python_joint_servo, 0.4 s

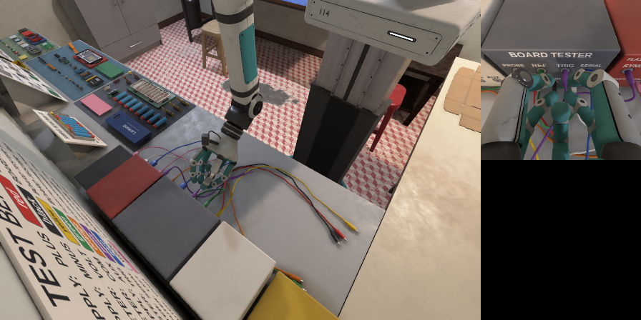R joints 17 69 117 -23 -59 141, 587 -72 120, 80 11 -59, -40 -64 -65, 25, tips 0 -29 147, 27 -9 146, 7 10 147, 12 -17 93, -11 -3 146. Torso joints 940. Base. Camera 733 250 669, -40 -45 -80, -72 70 -3
arm.servo_j([0.296, 1.208, 2.040, -0.401, -1.037, 2.466])
arm.gripper.move(0.025)
arm.move_thumb(0.000, -0.029, 0.147)
arm.move_index(0.027, -0.009, 0.146)
arm.move_middle(0.007, 0.010, 0.147)
arm.move_ring(0.012, -0.017, 0.093)
arm.move_little(-0.011, -0.003, 0.146)
torso.move(0.940)
base.move(0.000, 0.000, 0.000)

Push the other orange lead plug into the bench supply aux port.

arm.servo_j([0.196, 1.159, 2.166, -0.381, -1.089, 2.418])
arm.move_little(-0.012, -0.003, 0.146)
